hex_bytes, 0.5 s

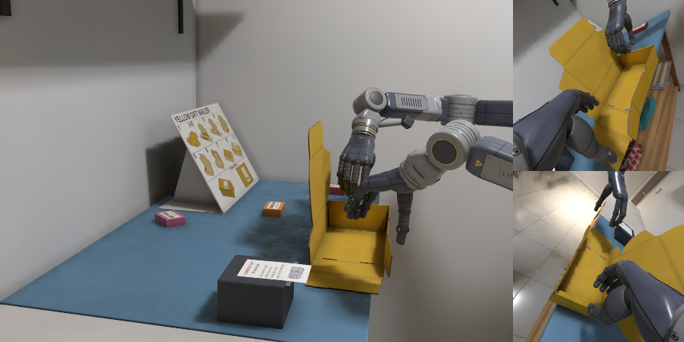R 262 328 1297, -2 100 0, -35 -1 -94, 30, tips 15 24 124, 21 69 125, 4 69 125, -13 70 122, -28 72 109. L 241 316 998, -12 98 18, 56 21 -80, 90, tips 15 6 124, 21 -99 125, 4 -100 125, -13 -99 122, -28 -99 105. Base. Camera 1253, 0 21 98, 100 -1 0

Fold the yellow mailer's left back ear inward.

801AA0791704748EABAFB8008008008008008008008008008008008008008008008008008008008008000FA800800800800800800800800800800800800800800800800800800
